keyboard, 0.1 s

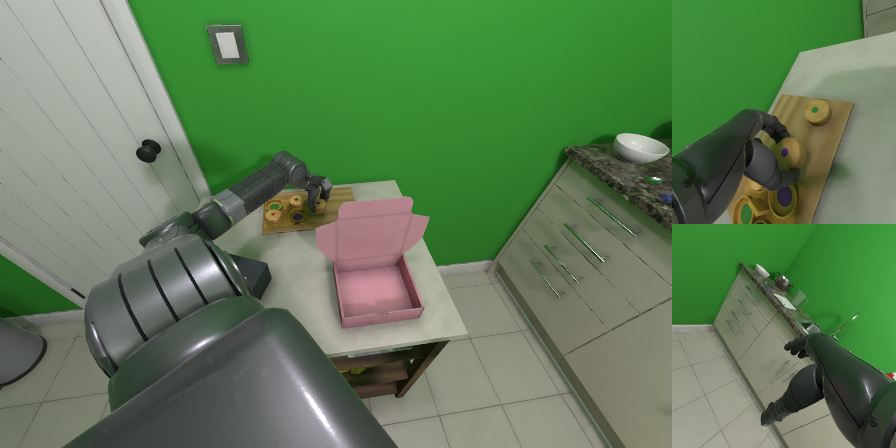R 518 450 -70, 26 94 22, 71 -34 61, 96, tips 15 -12 123, 21 106 124, 4 106 125, -13 107 122, -28 104 102. L -57 585 651, 0 100 0, -49 0 -87, 44, tips 15 -14 124, 24 -73 125, 6 -73 125, -10 -41 61, -22 -40 55. Base. Head 49 46. Camera 652, 0 72 69, 100 0 0

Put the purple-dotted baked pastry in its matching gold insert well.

L> a18 s3 e3 x15
